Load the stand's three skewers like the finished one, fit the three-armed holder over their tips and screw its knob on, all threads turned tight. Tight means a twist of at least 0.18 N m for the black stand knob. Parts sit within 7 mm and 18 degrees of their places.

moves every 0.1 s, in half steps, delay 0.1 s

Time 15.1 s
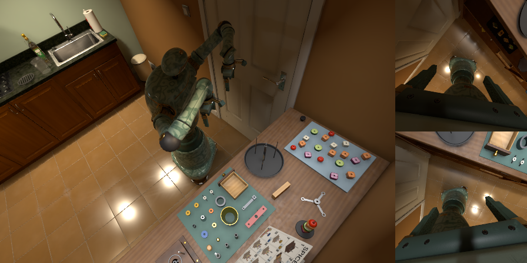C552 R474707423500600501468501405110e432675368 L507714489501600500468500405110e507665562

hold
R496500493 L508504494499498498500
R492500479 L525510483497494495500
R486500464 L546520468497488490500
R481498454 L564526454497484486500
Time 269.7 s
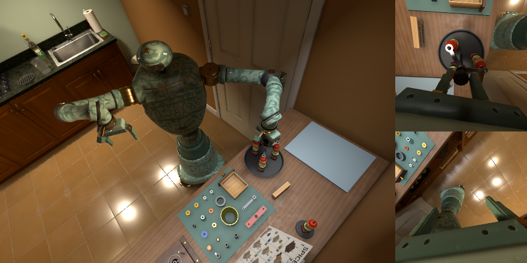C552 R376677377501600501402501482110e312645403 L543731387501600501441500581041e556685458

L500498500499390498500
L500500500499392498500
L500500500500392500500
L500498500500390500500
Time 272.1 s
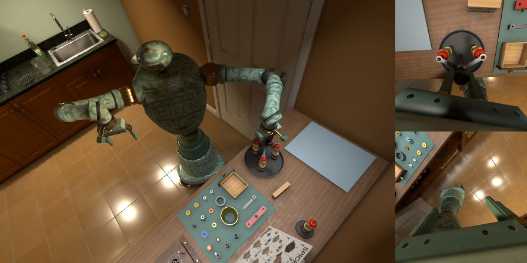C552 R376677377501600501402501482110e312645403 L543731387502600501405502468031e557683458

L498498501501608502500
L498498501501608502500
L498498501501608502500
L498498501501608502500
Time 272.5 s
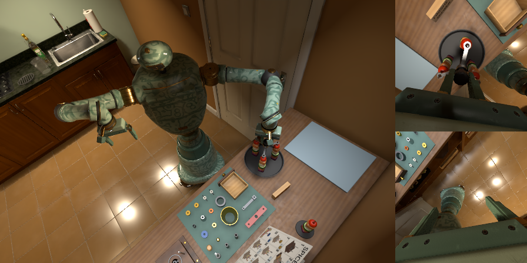C552 R376677377501600501402501482110e312645403 L543731387502600501410501544031e556685458

L498498501501610502500
L498498501503610501500
L498498501503608501500
L498498501503610501500
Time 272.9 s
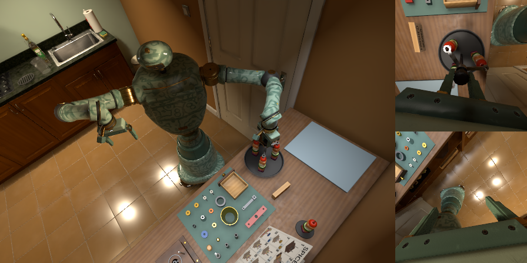C552 R376677377501600501402501482110e312645403 L543731387502600500468500595031e556687458

L498498501503610501500
L498498501503608501500
L498496501503610501500
L498496501503608501500
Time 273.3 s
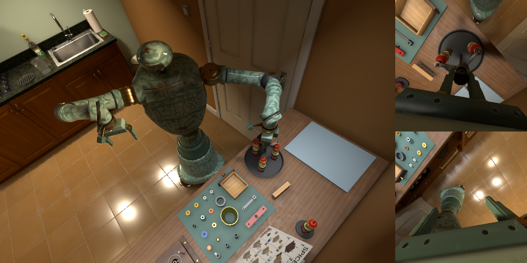C552 R376677377501600501402501482110e312645403 L543731387501600500544499590031e556689457

L498496501502608499500
L498496501502610499500
L499496503502608499500
L499496503502608499500
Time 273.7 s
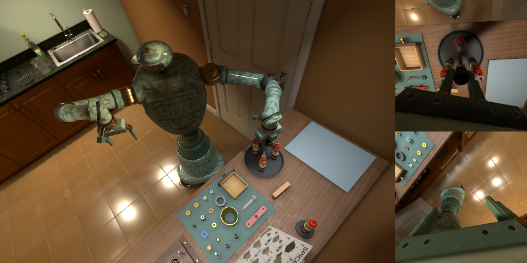C552 R376677377501600501402501482110e312645403 L543731387501600501595499533031e555692457

L499496503500610500500
L499496503500610500500
L501496502502608499500
L501496502502608499500e492524488
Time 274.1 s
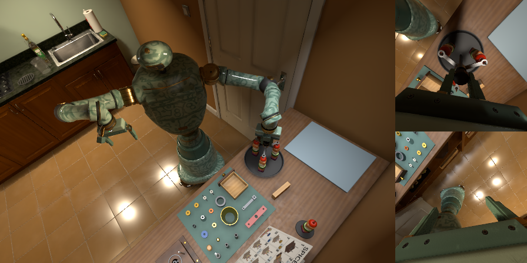C552 R376677377501600501402501482110e312645403 L543731387501600501590499456031e554695456

L501496502502602499500
L501496502500566500500
hold
L501496502500504500500
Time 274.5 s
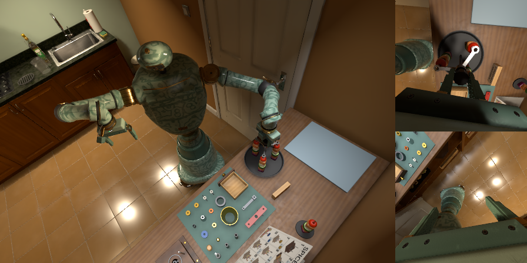C552 R376677377501600501402501482110e312645403 L543731387502600501551500414031e553700455

hold
L501496502500500500510
hold
L501496502
hold
